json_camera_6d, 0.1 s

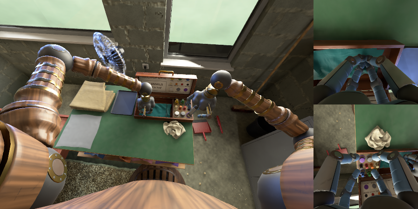R 239 43 763, -14 53 84, -65 -69 33, 60, tips 0 -40 179, 40 0 179, 0 40 179, -40 0 179. L -81 51 960, -5 50 87, -76 55 -36, 0, tips 0 10 180, 10 0 180, 1 -10 181, -8 -1 183. Camera 1707, 0 -53 -85
{"right": {"position": [0.239, 0.043, 0.763], "rotation": [-0.748, 0.500, -0.436, -0.649, -0.687, 0.326], "gripper": 0.060, "thumb": [0.000, -0.040, 0.179], "index": [0.040, 0.000, 0.179], "middle": [0.000, 0.040, 0.179], "ring": [-0.040, 0.000, 0.179]}, "left": {"position": [-0.081, 0.051, 0.960], "rotation": [0.653, 0.671, -0.352, -0.756, 0.549, -0.356], "gripper": 0.000, "thumb": [0.000, 0.010, 0.180], "index": [0.010, 0.000, 0.180], "middle": [0.001, -0.010, 0.181], "ring": [-0.008, -0.001, 0.183]}}

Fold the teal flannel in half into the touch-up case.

{"right": {"position": [0.239, 0.042, 0.763], "rotation": [-0.748, 0.500, -0.436, -0.649, -0.687, 0.326], "gripper": 0.060, "thumb": [0.000, -0.040, 0.179], "index": [0.040, 0.000, 0.178], "middle": [0.000, 0.040, 0.178], "ring": [-0.039, 0.000, 0.179]}, "left": {"position": [-0.088, 0.051, 0.962], "rotation": [0.654, 0.670, -0.351, -0.755, 0.549, -0.359], "gripper": 0.000, "thumb": [0.000, -0.018, 0.161], "index": [-0.028, 0.000, 0.152], "middle": [0.000, 0.029, 0.151], "ring": [0.034, 0.000, 0.152]}}
